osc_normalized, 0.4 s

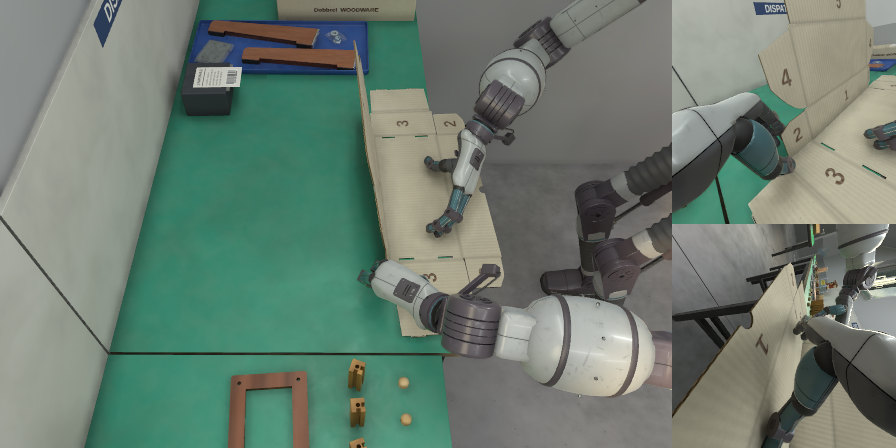R 653 142 803, 71 1 -71, 2 100 3, 119, tips 21 -45 130, 29 160 130, 5 160 131. L 744 393 844, 1 -45 -89, -88 41 -22, 31, tips 22 -32 154, 30 -84 155, 6 -84 155. Base. Camera 851 945 1790, 0 -59 -80, -100 0 0

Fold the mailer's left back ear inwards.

[0.000, 0.000, 0.000, 0.000, 0.000, 0.000, -1.00, 0.008, -0.001, 0.000, 0.005, -0.001, 0.006, 0.000, 0.000, 0.000, -0.331, -0.122, -0.006, 0.080, -0.226, -0.128, 0.48, 0.000, 0.000, 0.000, 0.000, 0.000, 0.000, 0.000, 0.000, 0.000, 0.000, 0.000, 0.000]
